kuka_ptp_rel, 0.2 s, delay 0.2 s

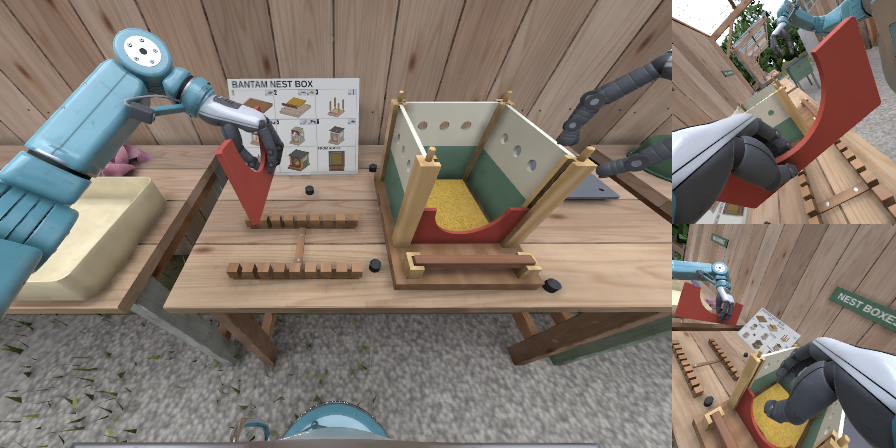R joints 109 92 -64 124 114 -67 18, 394 -298 356, 12 35 -93, 89 39 26, 36, tips 15 22 124, 23 72 126, 6 73 125. L joints 83 34 -51 72 111 -88 -43, 538 140 235, -14 -23 -96, -12 97 -22, 3, tips 15 -39 123, 24 -57 124, 5 -58 124. Torso joints 292. Base. Head 0 48. Camera 153 0 495, 67 0 -74, 0 -100 0

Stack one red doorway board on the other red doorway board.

R: PTP_REL {A1 -1.54, A2 -5.81, A3 -2.23, A4 1.21, A5 -6.69, A6 4.86, A7 12.61}
R: GRIP(32.2)
R: SET_thumb({thumb_x 0.2, thumb_y -2.9, thumb_z 1.1})
R: SET_index({index_x 0.0, index_y 0.5, index_z 1.0})
R: SET_middle({middle_x 0.0, middle_y 0.6, middle_z 1.0})
L: PTP_REL {A1 -2.72, A2 -0.16, A3 1.92, A4 -1.34, A5 3.46, A6 1.76, A7 2.87}
L: GRIP(0.0)
